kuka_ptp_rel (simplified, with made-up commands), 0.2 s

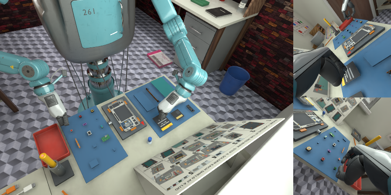R joints -17 55 -24 132 0 -60 61, 316 -284 40, 0 0 -100, 100 -6 0, 3, tips 17 34 106, 18 61 108, 7 43 74. L joints 49 13 -44 62 69 -70 -62, 524 65 52, 0 -1 -100, -9 100 -1, 0, tips 21 -44 80, 17 -47 124, 6 -44 74. Torso joints 319. Base. Camera 761 -257 641, -47 42 -77, 58 81 9

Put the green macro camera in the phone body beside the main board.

R: PTP_REL {A1 0.12, A2 -1.42, A3 -0.82, A4 -2.46, A5 -1.30, A6 1.81, A7 -0.27}
R: GRIP(3.0)
